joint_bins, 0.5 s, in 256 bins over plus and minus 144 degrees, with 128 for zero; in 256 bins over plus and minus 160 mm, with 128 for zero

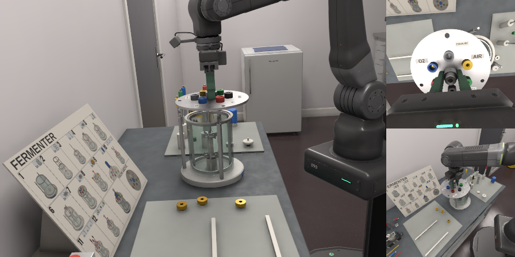R joints 6 23 77 0 79 25, 521 -110 283, 0 1 -100, -51 -86 -1, 32. Torso joints 447. Base. Camera 985 719 512, -41 -85 -32, -89 46 -8

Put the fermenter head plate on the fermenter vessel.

136 128 129 128 126 121 0 128 128 128 128
